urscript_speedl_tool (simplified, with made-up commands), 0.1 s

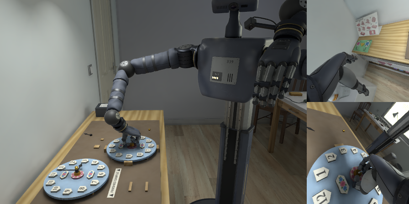R -125 562 1019, -4 100 7, 84 0 53, 9, tips 17 30 106, 18 63 108, 7 44 66, -10 40 59, -21 39 54. L 273 151 513, 0 100 0, 66 0 75, 96, tips 15 12 123, 21 -106 124, 4 -106 125, -12 -107 122, -28 -104 102. Base. Camera 607, -1 30 95, 100 2 0

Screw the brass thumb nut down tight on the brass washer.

right: speedl(in_tool([0.000, 0.000, 0.000, -0.07, 0.00, 0.91]), a=5)
right: rq_move(255)
right: set_thumb([0.000, 0.000, 0.000])
right: set_index([0.000, 0.000, 0.000])
right: set_middle([0.000, 0.000, -0.018])
right: set_ring([0.001, 0.009, -0.006])
right: set_little([-0.005, 0.010, -0.011])
left: speedl(in_tool([0.000, 0.000, 0.000, 0.00, 0.00, 0.00]), a=5)
left: rq_move(0)
left: set_thumb([0.000, 0.000, 0.000])
left: set_index([0.000, 0.000, 0.000])
left: set_middle([0.000, 0.000, 0.000])
left: set_ring([0.000, 0.000, 0.000])
left: set_little([0.000, 0.000, 0.000])
set_base([0.000, 0.000, 0.00])
